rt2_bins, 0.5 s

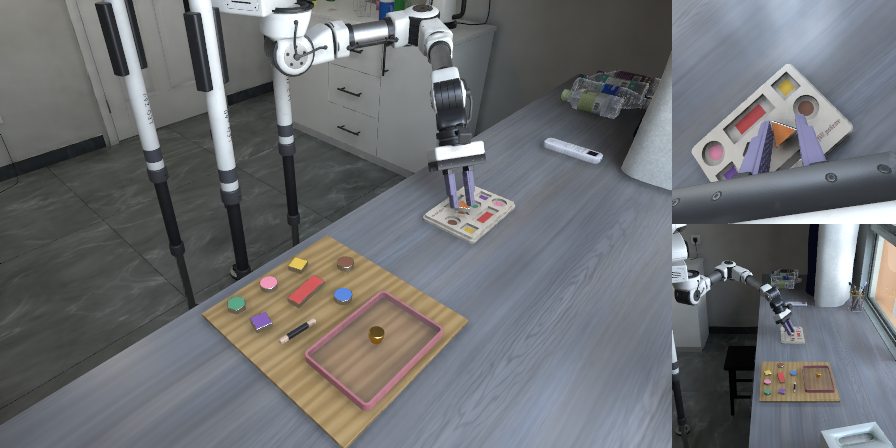R 743 -169 821, 36 -40 -84, -76 -65 -1, 27. Base. Camera 838 -1024 1362, -34 73 -59, 91 42 0

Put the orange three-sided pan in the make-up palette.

0 129 128 122 128 128 128 202 128 128 128
